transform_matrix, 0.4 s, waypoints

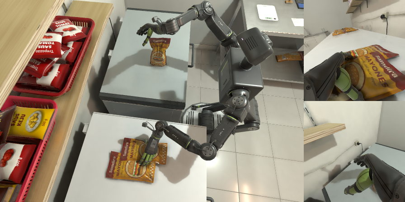R 647 -111 392, 62 33 -71, 47 -88 0, 88, tips 15 -4 124, 21 98 126, 4 99 125, -12 99 122, -28 97 106. L 557 502 28, 46 24 -86, 2 -97 -25, 96, tips 16 36 106, 21 -116 118, 4 -121 117, -11 -123 112, -28 -109 99. Camera 457 716 1177, 7 -46 -89, -99 -14 -1
right matrix: 0.631 0.470 0.617 0.647 0.333 -0.883 0.332 -0.111 0.700 -0.004 -0.714 0.392; gripper: 0.088; thumb: 0.015 -0.004 0.124; index: 0.021 0.098 0.126; middle: 0.004 0.099 0.125; ring: -0.012 0.099 0.122; little: -0.028 0.097 0.106
left matrix: 0.889 0.024 0.457 0.557 -0.095 -0.967 0.236 0.502 0.448 -0.253 -0.857 0.028; gripper: 0.096; thumb: 0.016 0.036 0.106; index: 0.021 -0.116 0.118; middle: 0.004 -0.121 0.117; ring: -0.011 -0.123 0.112; little: -0.028 -0.109 0.099

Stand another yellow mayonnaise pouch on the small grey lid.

right matrix: 0.632 0.469 0.616 0.648 0.333 -0.883 0.330 -0.111 0.699 -0.003 -0.715 0.392; thumb: 0.015 -0.005 0.124; ring: -0.013 0.099 0.122
left matrix: 0.888 0.015 0.459 0.558 -0.095 -0.972 0.216 0.501 0.450 -0.235 -0.862 0.022; thumb: 0.015 0.035 0.107; index: 0.021 -0.097 0.126; middle: 0.004 -0.114 0.121; ring: -0.012 -0.114 0.118; little: -0.028 -0.101 0.104
